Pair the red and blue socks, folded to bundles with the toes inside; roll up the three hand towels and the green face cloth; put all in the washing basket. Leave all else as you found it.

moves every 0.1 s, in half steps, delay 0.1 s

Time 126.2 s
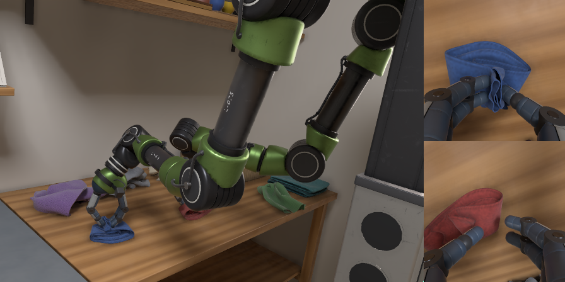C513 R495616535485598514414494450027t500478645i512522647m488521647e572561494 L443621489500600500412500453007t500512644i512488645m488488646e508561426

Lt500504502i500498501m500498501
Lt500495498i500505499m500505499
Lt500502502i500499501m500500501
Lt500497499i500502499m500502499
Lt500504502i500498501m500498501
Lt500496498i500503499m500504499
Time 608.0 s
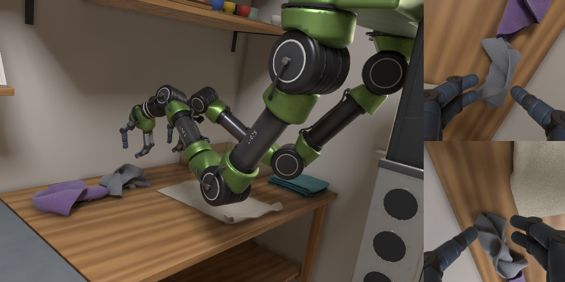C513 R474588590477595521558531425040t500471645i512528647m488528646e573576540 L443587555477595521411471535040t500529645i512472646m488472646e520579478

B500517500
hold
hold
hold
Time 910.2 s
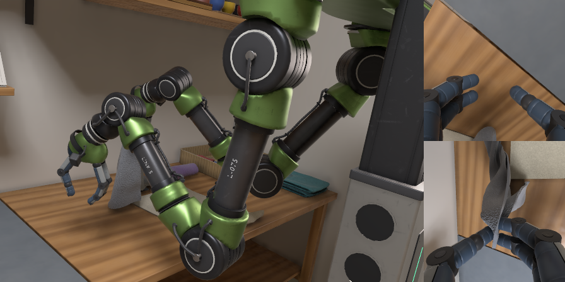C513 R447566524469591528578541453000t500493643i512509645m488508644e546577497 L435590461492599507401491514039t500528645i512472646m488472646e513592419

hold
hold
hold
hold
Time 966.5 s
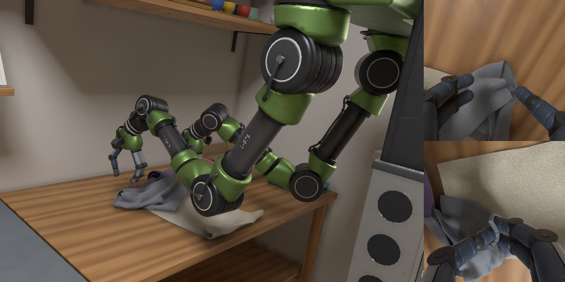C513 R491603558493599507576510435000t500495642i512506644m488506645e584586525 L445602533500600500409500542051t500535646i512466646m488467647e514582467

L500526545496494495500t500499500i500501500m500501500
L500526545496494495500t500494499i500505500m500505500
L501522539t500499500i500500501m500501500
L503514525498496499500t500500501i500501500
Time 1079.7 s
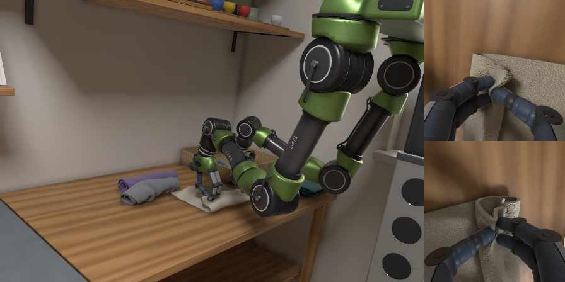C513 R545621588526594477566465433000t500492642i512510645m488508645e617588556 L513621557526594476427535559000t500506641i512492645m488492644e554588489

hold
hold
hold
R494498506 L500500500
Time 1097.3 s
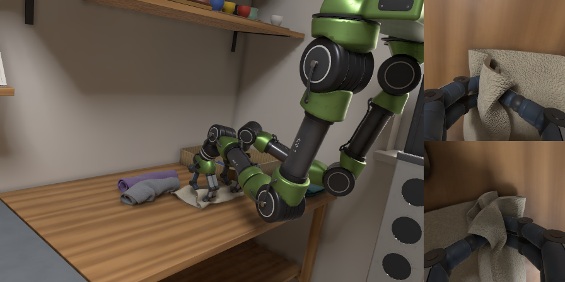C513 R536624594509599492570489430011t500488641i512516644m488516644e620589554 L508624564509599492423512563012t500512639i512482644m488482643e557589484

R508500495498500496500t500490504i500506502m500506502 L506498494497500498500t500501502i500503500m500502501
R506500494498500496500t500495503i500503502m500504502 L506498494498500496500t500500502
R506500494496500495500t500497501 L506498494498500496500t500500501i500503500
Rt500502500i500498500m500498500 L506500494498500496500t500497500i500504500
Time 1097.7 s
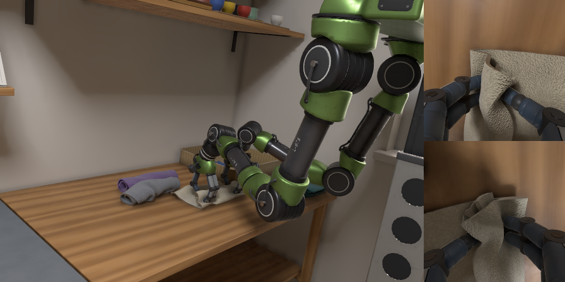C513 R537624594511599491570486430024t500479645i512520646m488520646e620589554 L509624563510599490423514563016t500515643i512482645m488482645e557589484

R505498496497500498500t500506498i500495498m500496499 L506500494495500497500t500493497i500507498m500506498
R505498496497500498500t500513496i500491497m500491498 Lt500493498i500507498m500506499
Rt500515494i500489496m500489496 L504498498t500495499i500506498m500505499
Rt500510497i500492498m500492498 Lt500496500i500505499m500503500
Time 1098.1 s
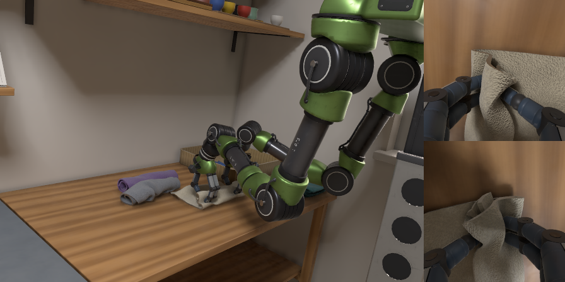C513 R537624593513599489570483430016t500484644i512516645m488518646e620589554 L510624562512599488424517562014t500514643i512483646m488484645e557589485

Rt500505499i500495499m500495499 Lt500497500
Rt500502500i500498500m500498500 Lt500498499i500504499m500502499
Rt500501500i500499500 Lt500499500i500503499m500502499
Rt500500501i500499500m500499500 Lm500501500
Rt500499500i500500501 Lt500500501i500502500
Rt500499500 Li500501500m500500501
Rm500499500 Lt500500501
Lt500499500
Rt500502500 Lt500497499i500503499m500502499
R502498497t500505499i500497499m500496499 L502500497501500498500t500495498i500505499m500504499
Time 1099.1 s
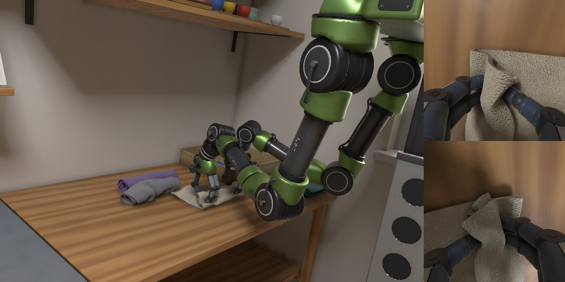C513 R538624593513598488569482430015t500484645i512515646m488516646e619589555 L510624562513598488424517562018t500517646i512482647m488482647e557589485

Rt500507498i500495498m500494498 Lt500493497i500506498m500505498
R504498498t500512495i500490496m500490496 L503498495t500488496i500510497m500509497
R504498498t500517492i500486495m500486495 Lt500482492i500515494m500514494
R504498498t500521489i500483493m500483493 L502498497500498500500t500478489i500520492m500518492
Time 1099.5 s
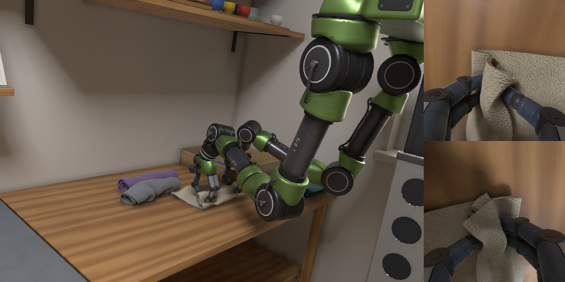C513 R538624593513598488569482430009t500487644i512513645m488514646e620589554 L510624562513598488424518562012t500513644i512483646m488484646e557589485

R504498498t500521489i500483493m500483493 L504498498t500479488i500520491m500519492
R504496498 L504498498t500480489
R504492498 L504494498
R506486494t500520490 L506488494i500519492
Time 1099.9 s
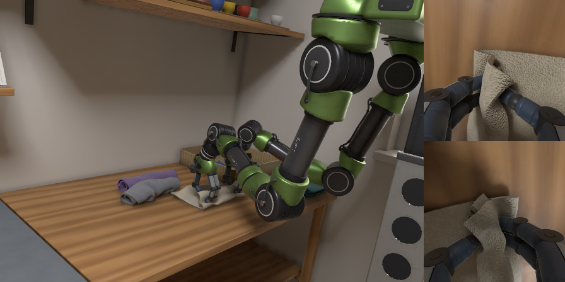C513 R538624592513598488569482430007t500488643i512512645m488513645e620589554 L510624561514598488423518562009t500511643i512485646m488485646e557589485

R507480493i500485493 L508480491
R511476490 L512476489
R515476488i500485494 L513476487
R518480483499500497500m500485494 L517480485499500497500
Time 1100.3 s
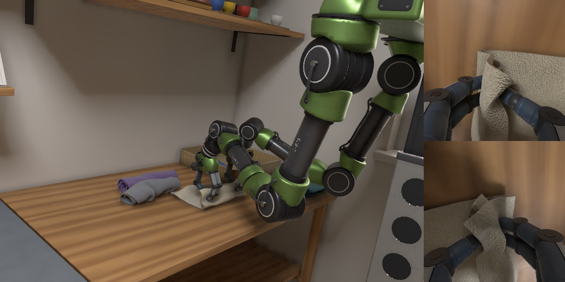C513 R539621591513598488569482430007t500488643i512512645m488513645e620589554 L512621560513598488423518562008t500511643i512485646m488485646e557589484

R522488481498500496500t500519491 L521486482496500495500
R523492479496500495500 L524492480494500494500
R526496478494502494500 L526496478494500494500
R526498478494502494500 L526498478494500494500
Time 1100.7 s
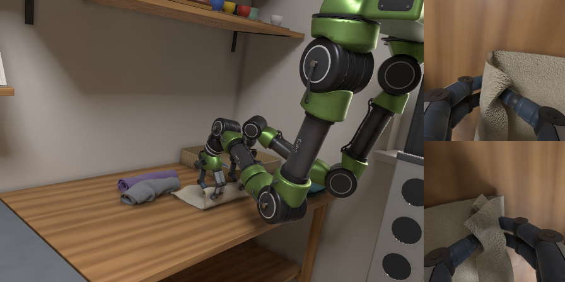C513 R542619588515598487569480431007t500488643i512512645m488513645e622590553 L515619558515598487424520561008t500511643i512485646m488485646e558590483

R524500477494500494500i500485494 L524500477494500494500
R522504481492500490500t500518491 L523504479492500490500
R519508481490500489500 L519508481490500489500t500481490
R517510485489500488500i500486494m500485494 L516510486489500488500
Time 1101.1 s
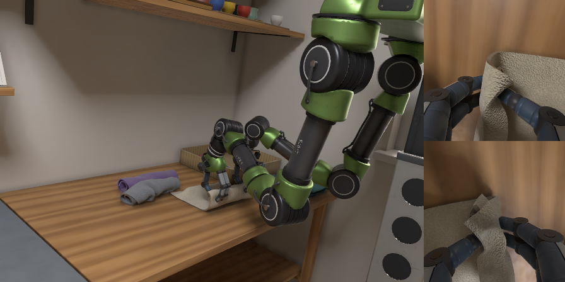C513 R547619585519597483568475431007t500488643i512512646m488513645e624590552 L519619554519597483425526560008t500511642i512485646m488485646e559590481

R515512488489500488500 L513512487489500488500
L510508492
R505502496t500517492m500485494
hold
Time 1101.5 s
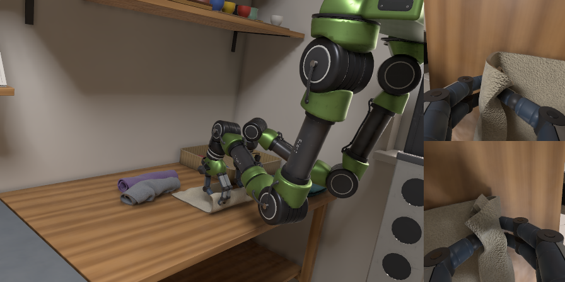C513 R549621583525594478566466433007t500489643i512512646m488514646e623590553 L521621552526594477427534559008t500510642i512485646m488485646e559590482

hold
hold
R501500498498500499500
R500502500494500494500 L500502500494500494500
R499506502489500488500 L499504502489502488500
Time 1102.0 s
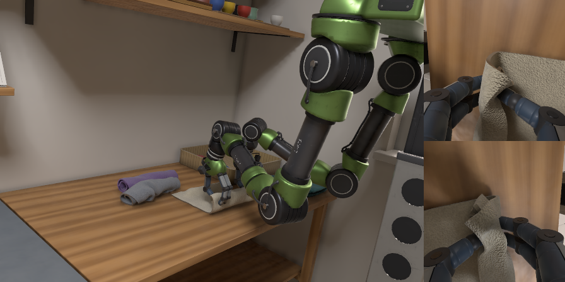C513 R549621582526594477566466433007t500489643i512512646m488514646e623590553 L521621551526594477427535558008t500510642i512485646m488485646e559590482

R497508505485500483500 L496506502485502483500
R497510505484500480500 L495508504486500482500
R495508504483500482500 L495508504486500482500
R496506502485500483500t500516493m500485494 L495506504486500484500t500484493i500518493m500517493
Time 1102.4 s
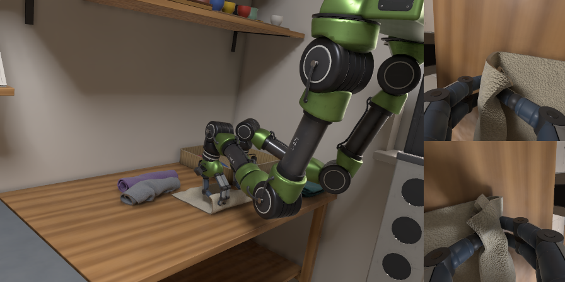C513 R549622583535588469562453437007t500489643i512513646m488514646e617588556 L521622552535588469431547555008t500510642i512484646m488485646e556588487

R496502502493500493500t500511496i500489496m500488496 L495502504493500493500t500487495i500515494m500514494
R495500504503500502500t500500501i500498499m500497498 L495500504501500503500t500489496i500514495m500513495
R494498506510500511500t500493502i500504500m500502500 L495498504508500510500t500494498i500511496m500510496
R494498506511500512500t500491502i500505500m500504500 L495498504511500512500t500504501i500502498m500502498
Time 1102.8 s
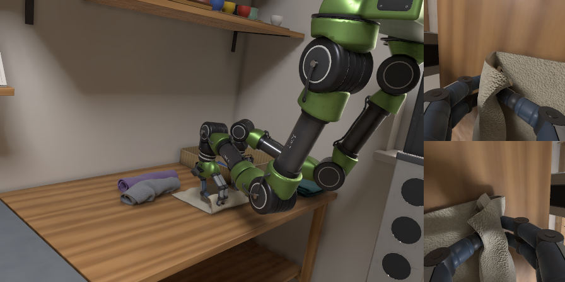C513 R548623584538586466560449439010t500488644i512514647m488516647e614587558 L520623553538586466433551554009t500510642i512484647m488484647e553587490

R494498506511500512500t500489502i500508500m500506500 L494498506513500513500t500511503i500496500m500496500
R494498506511500512500t500492501i500505500 L493498507511500512500t500510503
R494498506510500514500t500494500i500505500m500505500 L493498507510500514500t500512502i500494500m500492500
R494498506512500515500i500503500 L494498506510500514500m500495500
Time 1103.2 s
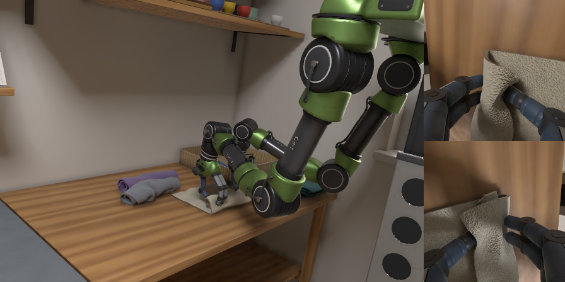C513 R546623585532591472564458435027t500477646i512521647m488521647e616588556 L518623554531591472429542557023t500520645i512480647m488481647e555588488

R494500506513500513500t500497500i500504500m500504500 L495500504511500512500i500495500m500495500
R495500504511500512500t500497500i500504500m500504500 L495500504511500512500t500503500i500496500m500496500
R495500504511500512500t500497500i500504500m500504500 L494500506511500512500t500502500i500496500m500496500
R495500504511500512500t500497500i500504500m500503500 L494498506512500515500t500503500i500496500m500496500
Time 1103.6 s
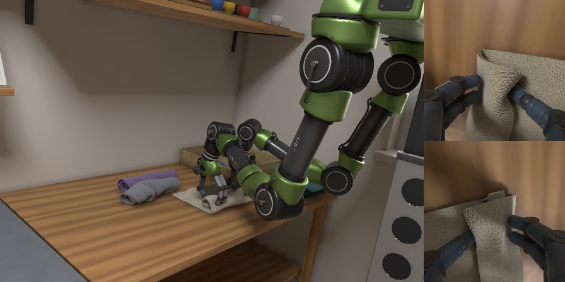C513 R545623586525594478566466433034t500473646i512525647m488525647e619589555 L517623555525594477427534559035t500527646i512475647m488475647e557589485

R494498506510500514500t500496500i500504500m500504500 L494500506511500512500t500503500i500496500m500496500
R494500506511500512500i500504500 L495500504511500512500t500503500i500496500m500496500
R495500504510500511500t500496500i500504500m500504500 L495498504510500511500t500504500i500496500m500496500
R495498504507500507500i500503500 L495498504506500509500m500497500
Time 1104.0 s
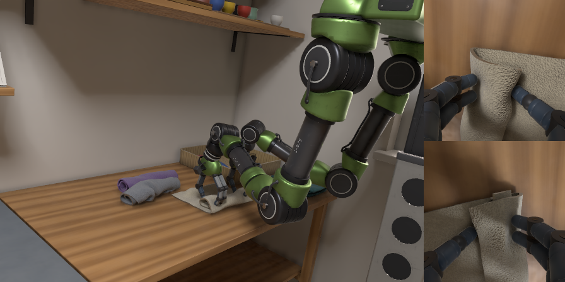C513 R543623588517597485568477431044t500469646i512530647m488530647e622590553 L515623557517597485424523561044t500531646i512470647m488470647e559590482

R495498504506500506500t500496500i500504500m500504500 L495500504506500506500t500504500i500496500m500496500
R495498504504500505500 L497500505504500505500t500504500
R495500504504500505500t500495500i500505500m500505500 L496498502504500505500t500505500i500495500m500495500
R496498502504500505500 L498498503504500505500
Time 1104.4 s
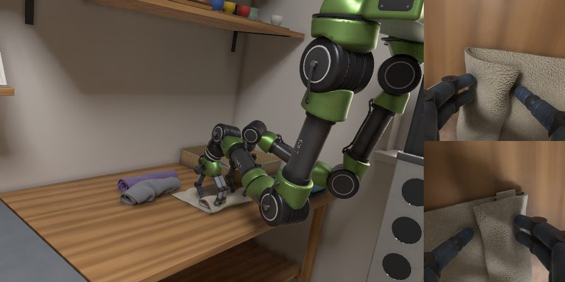C513 R542623588514598487569481430051t500465646i512533647m488534647e624590552 L515623558514598488424519562051t500535646i512466647m488466647e559590481

R499498502 L499498502i500498500m500498500
L500498500
L500498500502500501500
hold
hold
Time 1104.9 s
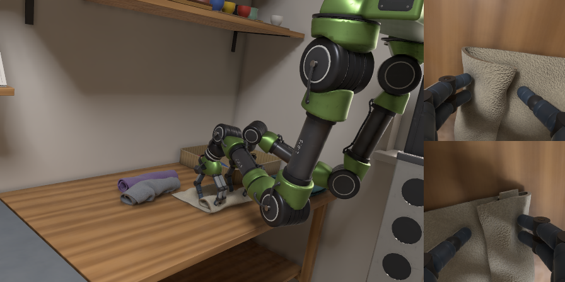C513 R542623589512599489570484430058t500462646i512537647m488537647e624590552 L514623558512599490423516562058t500538646i512463647m488463647e560590480

hold
R502488497506500506500t500501500i500499500m500499500 L502488497504500505500t500499500
R505478496510500511500 L505476496508500510500i500501500
R506470494512500515500t500504499i500497499m500497499 L506470494511500512500t500496499i500503499m500503499
R509470494512500515500t500503500i500497500m500497500 L510472492511500512500t500497500i500503500m500503500
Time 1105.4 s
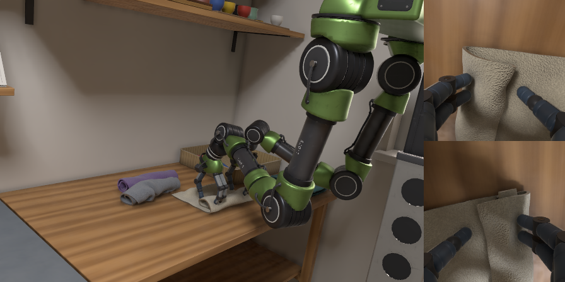C513 R542621589508599492570489430057t500463646i512536647m488537647e626591551 L514621558508599493423511563057t500538646i512464647m488463647e561591479

R514478490514500516500t500505499i500496499m500496499 L513478487512500515500t500495500i500504500m500504500
R517486485515500517500t500503500i500497500m500497500 L518488483515500517500t500497500
R523496479515500517500t500504500i500497500m500497500 L522494481516500520500t500496500i500503500m500503500
R525498475517500518500t500510498i500493499m500493499 L524498477516500520500t500491498i500507499m500507499
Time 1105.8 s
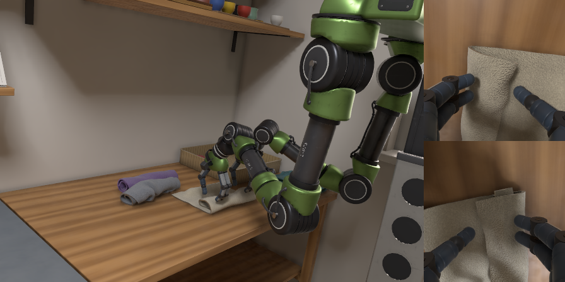C513 R544618587499600501570501429048t500467645i512532646m488533646e632592548 L516618556500600501422499563048t500533645i512468647m488467646e564592473

R526502478517500518500t500501500i500500501m500499500 L526502478516500520500t500498500i500502500m500501500
R523504479517500518500t500507498i500494499m500494499 L523506479515500517500t500493498i500506499m500506499
R517512485512500515500t500497501i500500501m500500501 L517512485513500513500t500502501i500500501m500500501
R511516490508498510500 L511516490509500508500
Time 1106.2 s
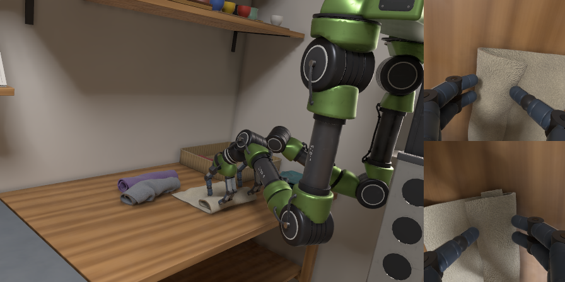C513 R548618584488599511570516430037t500473644i512528646m488528646e644593544 L520618553489599510423485562037t500527644i512472646m488472646e570593462

R505522496506500506500 L505520496506500506500
R504524498504500505500 L504524498504502505500i500499500
R504526498504500505500 L503524499504500505500t500501500
R504522498 L504524498504500505500
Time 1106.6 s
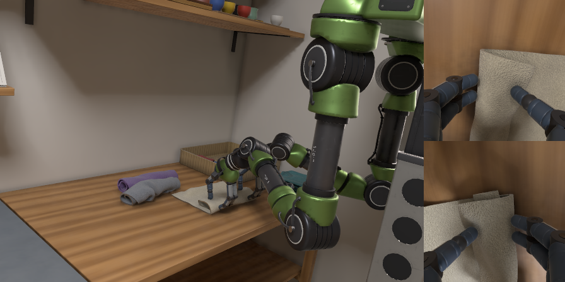C513 R548622583484598514569521431042t500470645i512529647m488529647e650592543 L520622552485598514424480562041t500529645i512471647m488471647e572592456

R501516498 L502516497
R501508498
hold
hold
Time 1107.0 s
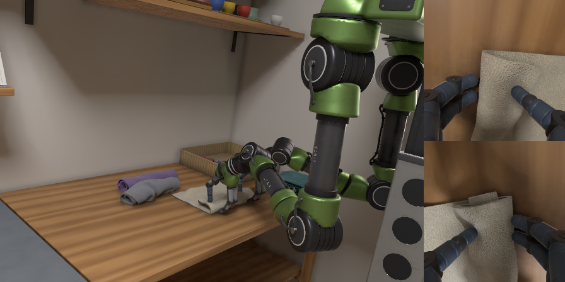C513 R548624583483597515569523431042t500470645i512529647m488529647e652592542 L521625552483597515424477562042t500530645i512471647m488471647e572592454

hold
R500500500502500501500t500502500i500498500m500498500 L500500500t500498500i500502500m500502500
R499500502502500504500t500508499i500493499m500493499 L499500502502500501500t500494499i500505499m500505499
R498502503t500516496i500487497m500487497 L498500503503500502500t500498500i500502500m500502500
R498500503502500504500t500523491i500481494m500481494 L498500503t500490497i500508498m500508498
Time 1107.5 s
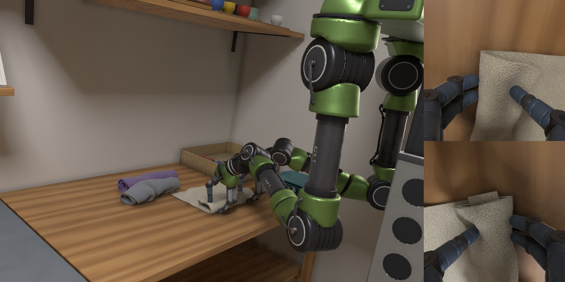C513 R548625583482597516569524431034t500474645i512525646m488526646e652592542 L520625553483597515425477561036t500527645i512474646m488473646e572592454

R496500502503500502500t500520492i500483495m500483495 L496500502502500504500t500481494i500515496m500515496
R496500502505500503500t500512496i500489497 L496500502502500504500t500475490i500520493m500520493
Rt500506499i500494499m500493499 L496498502504500505500t500480492i500517495m500517495
R499500502502500504500t500507499i500494499 L498498503t500486495i500514496
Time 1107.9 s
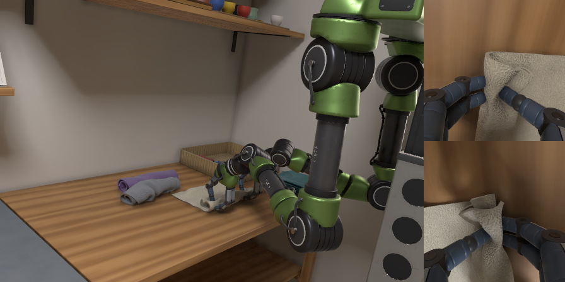C513 R547625584481597518568526432010t500487641i512514643m488515643e652592542 L519625553481597517425475561010t500512640i512484644m488486643e572592454

R499500502502500504500t500508498i500493499m500492499 L498500503503500502500t500489497i500512497m500510498
R498500503502500504500t500511496i500491497m500490497 L498500503503500502500t500487495i500514496m500511497
R498500503502500504500t500514494i500488496m500487496 L497500501503500502500m500512496
R496500502t500516493i500486495m500486495 L497500501t500485493i500516495m500513495
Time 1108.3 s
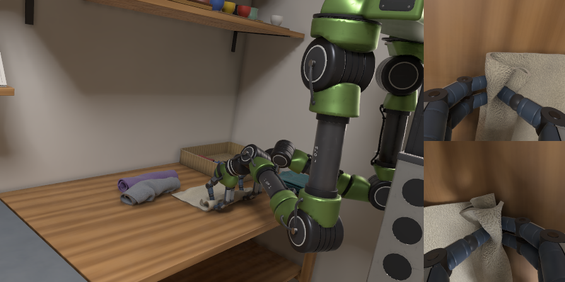C513 R547625584479596519568528432010t500487642i512513644m488514645e653592542 L519625554480596519425472561008t500512642i512485644m488487644e573592453

R499498502500500500500t500518492i500485495m500484494 L497498501500500500500t500483492i500516494m500514494
R499498502498500496500i500485494 L500498500497500498500i500516494
R500498500496500495500t500519491 L500498500496500495500i500516494
R500498500494500494500i500485494m500484494 L500498500494500494500
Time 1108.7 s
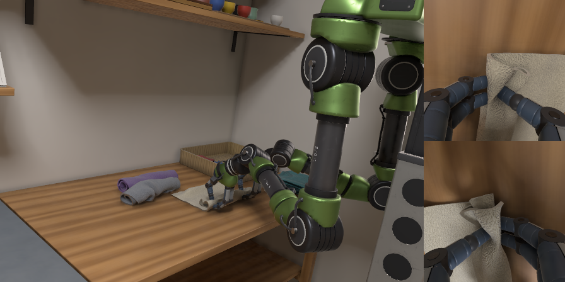C513 R546624585479596518568528432009t500487642i512512644m488513645e652592542 L519624554480596518425473561007t500511642i512486645m488488644e572592454

R501498498493500493500 L500498500494500494500
R501498498495500492500 L501498498494500494500t500483492
R500498500496500495500 L501498498496500495500
Rt500519491 Li500517493m500514494
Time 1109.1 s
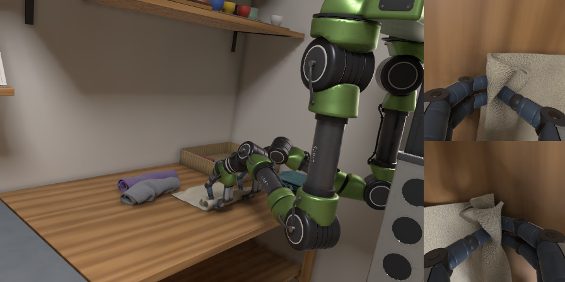C513 R546624585483597515569523431009t500487642i512512645m488513645e650592543 L518624554484598515425478562007t500511642i512486645m488488644e572592456

hold
Lt500483492
Rm500483493
R503500499
hold
Ri500484493
hold
R501498498 L501498498498500499500
R500492500497502493500 L500492500496498495500
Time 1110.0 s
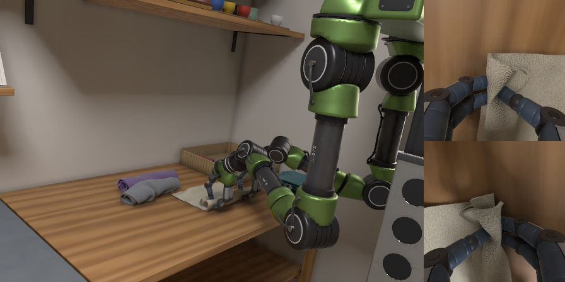C513 R546624585484598514569522431008t500487642i512512645m488513645e649592543 L518624554484598514424479562007t500511642i512486645m488488644e571592457

R498482503491502487500 L499484502490498489500
R495476504488500485500 L496480502487498487500
R495474504486500484500t500519491 L495476504486500484500
R494476506485500483500 L494478506485500483500
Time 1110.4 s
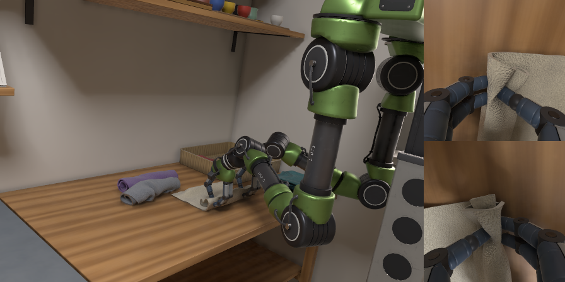C513 R546622585489599511569515430008t500488642i512512645m488514645e644593544 L518622554489599510423485562007t500511642i512486645m488488644e570593461

R493478507483500482500 L493478507485500483500t500483492m500515494
R490480508483500482500 L490480508483500482500
R487482509484500480500 L487482509483500482500
R488484511484500480500 L488484511484500480500
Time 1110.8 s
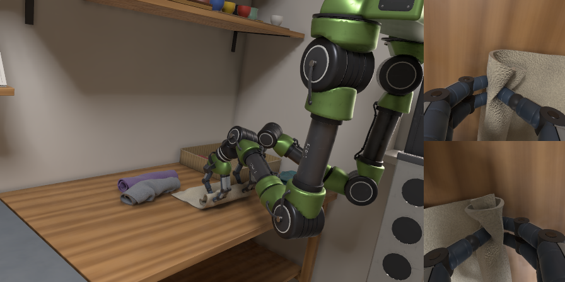C513 R545619586498600502570503429008t500488642i512513645m488514646e635592547 L517619555498600502422497563006t500511642i512486645m488488645e566592470

R488486511484500480500 L488486511484500480500
R487490513483500482500 L485490512484500480500t500483492i500518493
R484494514483500482500m500481492 L484494514483500482500
R483498515483500482500i500482492 L483500515483500482500m500516493
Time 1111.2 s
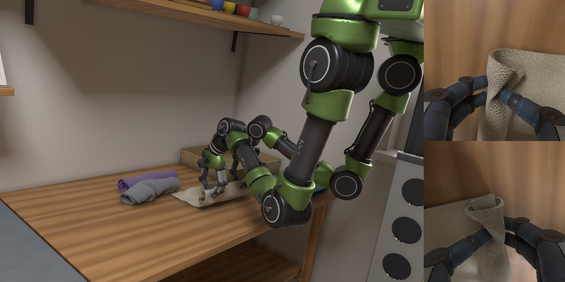C513 R543617588511599491570486430008t500489642i512514646m488515646e624590552 L515617557511599491423514562006t500510642i512486645m488488645e560590480

R483502515483500482500 L483502515483500482500
R483504515484500480500 L483504515483500482500t500483492
R483506515484500480500 L482506514483500482500
R482510517482500479500m500480491 L482510514482500479500
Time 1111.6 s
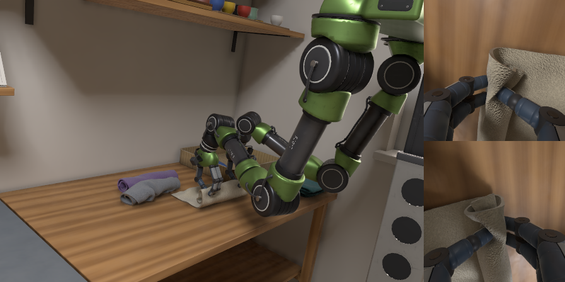C513 R540617590520596482568473431007t500490641i512514646m488515647e615587557 L512617560520596482425527560006t500510642i512486646m488488645e554587490

R482516517481500481500 L483514515482500479500i500519492
R482520517481500481500 L483518515482500479500
R483520515481500481500 L483520515484500480500
R489514510488500485500 L489514510487500487500t500483491m500517492
